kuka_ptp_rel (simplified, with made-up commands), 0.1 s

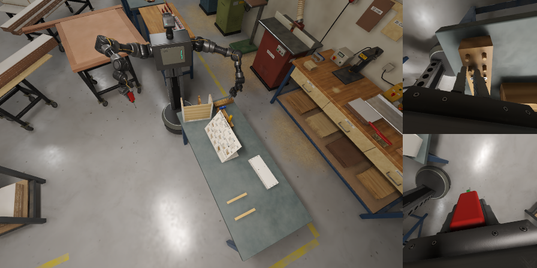R joints 144 41 -141 95 -77 36 -96, 505 -425 507, 0 0 -100, 72 -69 0, 42. L joints 71 68 -121 74 -43 25 -4, 363 562 65, -8 -32 -94, 97 -23 -1, 16. Torso joints 872. Base. Camera 1526 -146 1575, -45 15 -88, 26 96 4

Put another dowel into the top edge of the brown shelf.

R: GRIP(32.3)
L: PTP_REL {A1 0.03, A2 -0.06, A3 -0.02, A4 -0.10, A5 -0.07, A6 0.09, A7 -0.03}
L: GRIP(0.1)
